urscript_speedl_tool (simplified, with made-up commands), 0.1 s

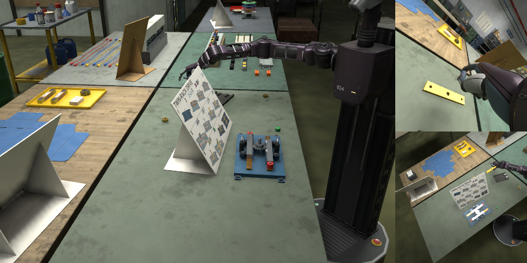R -50 630 1744, -17 98 8, -90 -19 40, 0, tips 28 65 79, 24 92 101, 5 33 53, -8 31 49, -18 32 46. Base. Camera 739, -1 46 89, 100 2 0

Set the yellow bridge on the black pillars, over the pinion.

speedl(in_tool([0.046, 0.024, 0.003, 0.46, 0.03, -0.66]), a=5)
rq_move(255)
set_thumb([0.000, 0.000, 0.000])
set_index([0.000, 0.000, 0.000])
set_middle([0.000, 0.000, 0.000])
set_ring([0.000, 0.000, 0.000])
set_little([0.000, 0.000, 0.000])
set_base([0.000, 0.000, 0.00])
